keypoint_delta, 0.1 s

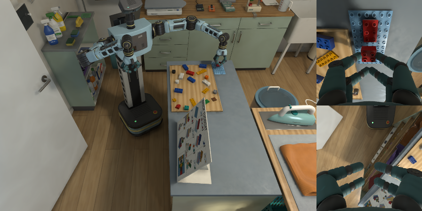R -204 891 1106, 0 100 0, 86 0 50, 19, tips 19 -18 109, 19 17 109, -19 17 109, -19 -17 109. L 492 1110 1453, -1 98 -21, 100 1 -1, 25, tips 19 19 130, 19 -22 131, -19 -5 126, -19 5 126. Base. Camera 2037, -2 75 67, 100 3 0

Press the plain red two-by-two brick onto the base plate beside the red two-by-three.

R500500500496500498503500503t500500500i500500500m500500500r500500500 L501501500486500502516500502t500481493i499531486m500514492r500485491 B500500500
